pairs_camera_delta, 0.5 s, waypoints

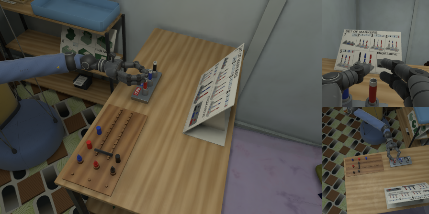R -84 -149 1096, 97 23 -9, -23 73 -64, 20, tips 0 -22 176, 15 21 179, -15 20 178. Base. Camera 886, 8 -65 -76

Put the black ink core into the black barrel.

position x=-56 y=+108 z=-83 rotation rx=+7.5 ry=-23.9 rz=+23.4 grip=+1 thumb thumb_x=+0 thumb_y=+1 thumb_z=+0 index index_x=+0 index_y=+1 index_z=+0 middle middle_x=+0 middle_y=-1 middle_z=+0 | base forward=+0 left=+0 turn_left=+0.0
